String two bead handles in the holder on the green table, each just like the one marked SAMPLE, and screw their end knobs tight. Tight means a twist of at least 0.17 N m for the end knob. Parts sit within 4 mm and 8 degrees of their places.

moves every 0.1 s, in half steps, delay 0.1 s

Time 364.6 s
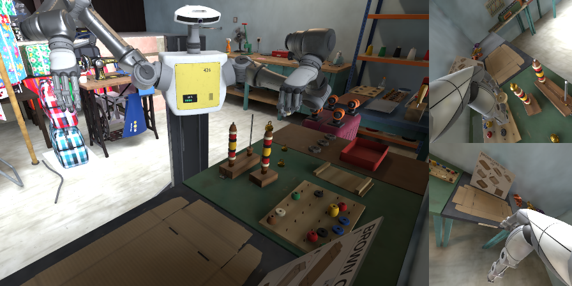C526 R398555433500600500535500406104t509490633i525612635m507613635r489613631e360483535 L557564438501600498568501574011t517468622i518429623m507453575r489455567e609569514

L444518593504488502500t499498500
L446530580502488501500t499497499
L455534561502492501500t499497499
L468530538504494502500t499497499
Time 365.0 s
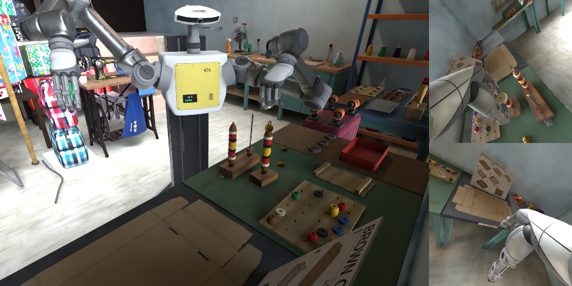C526 R398555433500600500535500406104t509490633i525612635m507613635r489613631e360483535 L547565455501600499561501579012t516469622i518429623m507453575r489455567e613572520

L482518518t499498499
L494508508t499498500
Lt499498500
Lt499498500
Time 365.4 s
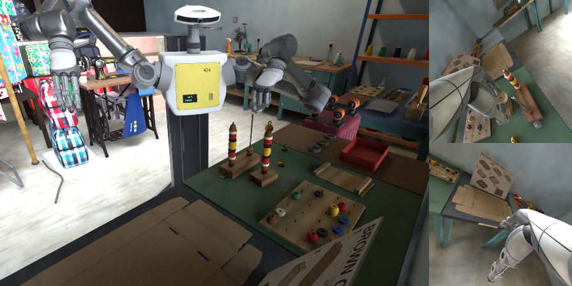C526 R398555433500600500535500406104t509490633i525612635m507613635r489613631e360483535 L542571462500600500558500581011t517468622i518429623m507453575r489455567e613575521

Lt499497499
Lt499497499
Lt499497499
Lt499498499
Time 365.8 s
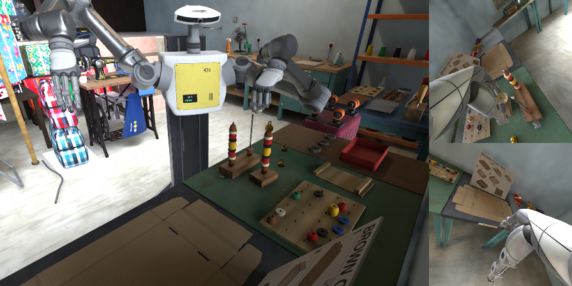C526 R398555433500600500535500406104t509490633i525612635m507613635r489613631e360483535 L542571462500600500558500581012t517469622i518429623m507453575r489455567e613575521

Lt499498499
L496498505t499498500
L491500509t499498500e495508496
L485502513t499498500e491510491
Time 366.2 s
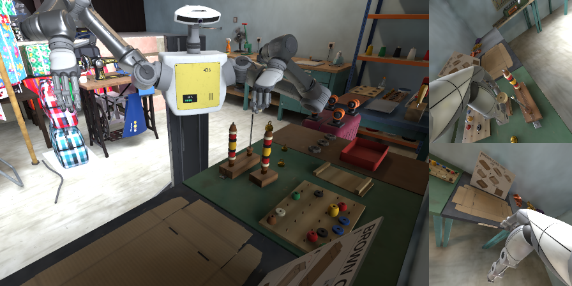C526 R398555433500600500535500406104t509490633i525612635m507613635r489613631e360483535 L541571462500600500558500581011t517469622i518429623m507453575r489455567e613575521

L482508514t499497499e494512495
L485512513t499497499
L494514508t499497499
L498510504t499498499
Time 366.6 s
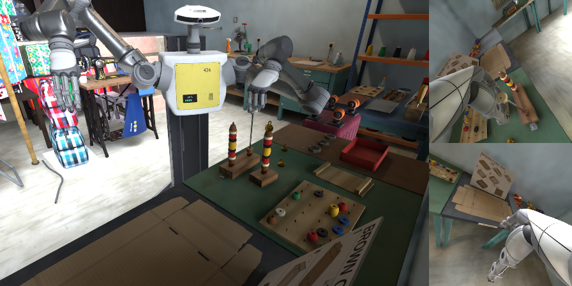C526 R398555433500600500535500406104t509490633i525612635m507613635r489613631e360483535 L538572464500600500558500581011t517468622i518429623m507453575r489455567e611577520

Lt499498500
L501500503t499498500
Lt499498500
Lt499497499
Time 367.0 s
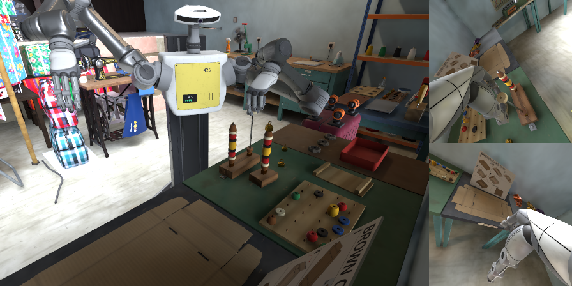C526 R398555433500600500535500406104t509490633i525612635m507613635r489613631e360483535 L538574464500600500558500581012t516469622i518429623m507453575r489455567e611578521

Lt499497499
Lt499497499
Lt499498499
L501502503t499498499
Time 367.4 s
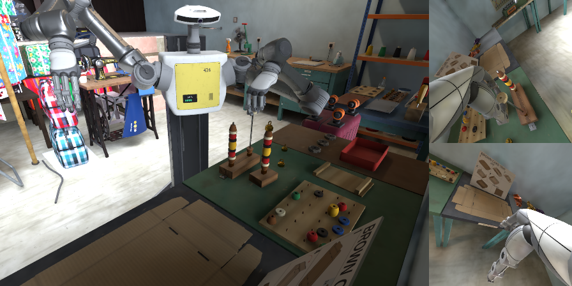C526 R398555433500600500535500406104t509490633i525612635m507613635r489613631e360483535 L538574464500600500558500581011t517468622i518429623m507453575r489455567e611578521

L501504503t499498499
L501506503t499498500
L501510503t499498500
L501518503499500502500t499498500
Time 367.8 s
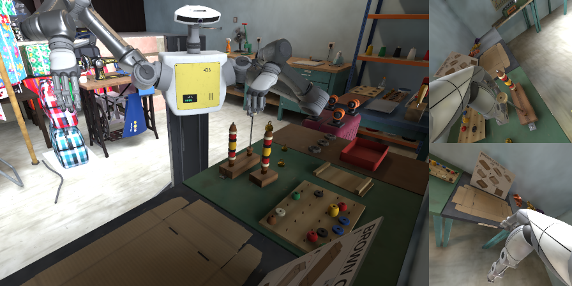C526 R398555433500600500535500406104t509490633i525612635m507613635r489613631e360483535 L538575464500600500558500581011t517469622i518429623m507453575r489455567e611579521

L502522501504500506500t499497499
L502524501509500513500t499497499
L502528501515500520500t499497499
L504532502517500526500t499498500
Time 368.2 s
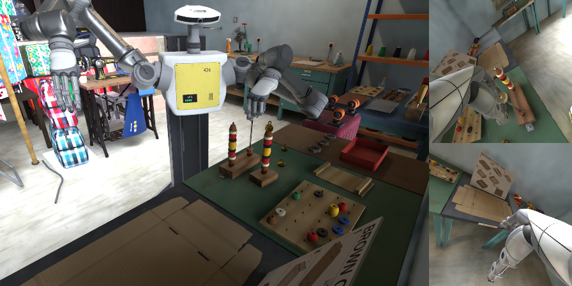C526 R398555433500600500535500406104t509490633i525612635m507613635r489613631e360483535 L538579464496600503558500581011t517468622i518429623m507453575r489455567e611583523

L504540502518500527500t499498500
L504548500518498527500t499498500
L502558501516498523500t499497499
L502564501512500517500t499497499
